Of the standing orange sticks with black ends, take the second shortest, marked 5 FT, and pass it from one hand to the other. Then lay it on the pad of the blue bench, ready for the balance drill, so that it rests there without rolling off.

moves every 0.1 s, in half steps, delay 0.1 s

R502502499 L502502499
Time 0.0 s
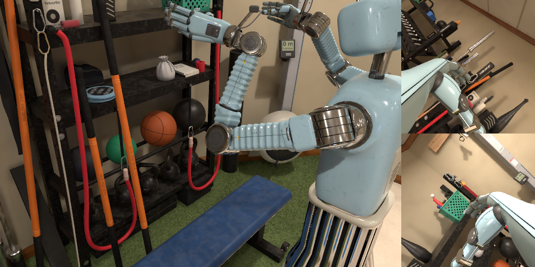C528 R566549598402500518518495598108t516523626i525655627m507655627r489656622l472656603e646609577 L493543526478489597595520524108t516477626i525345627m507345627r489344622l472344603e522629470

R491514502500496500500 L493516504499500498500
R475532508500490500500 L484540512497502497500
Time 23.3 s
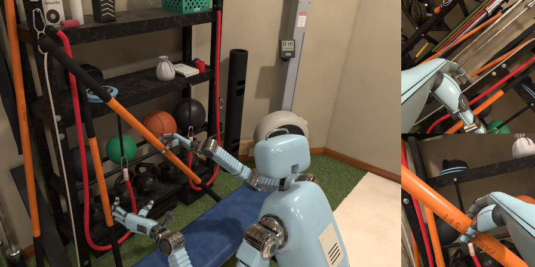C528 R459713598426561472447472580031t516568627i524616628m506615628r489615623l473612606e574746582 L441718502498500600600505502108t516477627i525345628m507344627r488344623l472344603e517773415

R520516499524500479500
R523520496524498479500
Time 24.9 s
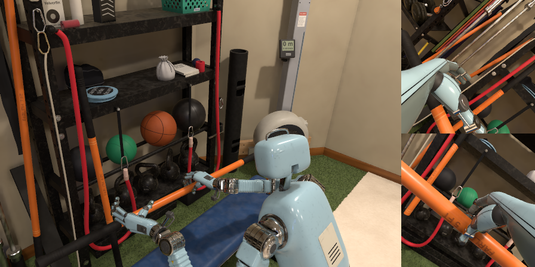C528 R496764582468593519428463559031t517568627i524616629m506615628r489615623l473611606e601761587 L441718502498500600600505502108t516477627i525345628m507344627r488344623l472344603e517773415

R551574458504500489500e531526487
R551572458502500490500e529526485
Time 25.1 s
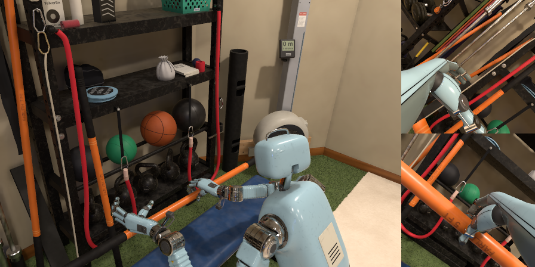C528 R502772578471594521426465558031t517568627i524616629m506615628r489615623l473611606e606764585 L441718502498500600600505502108t516477627i525345628m507344627r488344623l472344603e518773415

R551570456499500493500e532526483
R549570455496500493500e531526481
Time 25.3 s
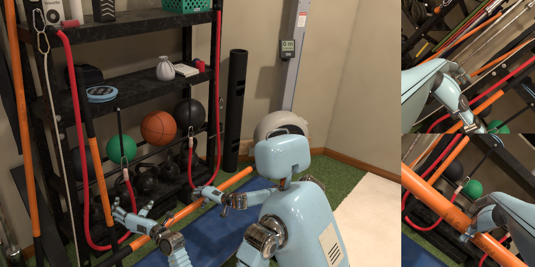C528 R508780574474594522425467557031t517568627i524616629m506615628r489615623l473611606e610768583 L441718502498500600600505502108t516477627i525345628m507344627r488344623l472344603e518773415

R546562458495500494500e528522481
R543558461495500494500
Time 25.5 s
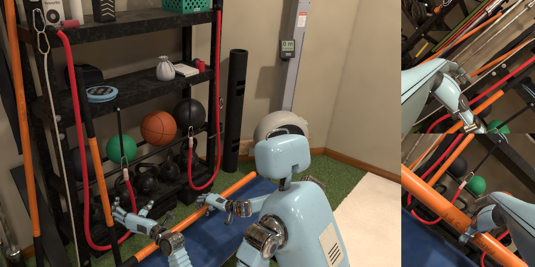C528 R513788569477595520424469558031t517568627i524616629m506615628r489615623l473611606e614771580 L441718502498500600600505502108t516477627i525345628m507344627r489344623l472344603e518773415

R537548466496500495500
R530542471496500498500
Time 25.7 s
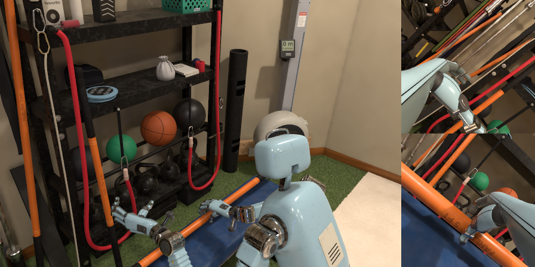C528 R518794564479596519424472558031t517568627i524616629m506615628r489615623l473611606e618774578 L441718502498500600600505502108t516477627i525345628m507344627r488344623l472344603e518773415

R524534476496500498500
R520526480
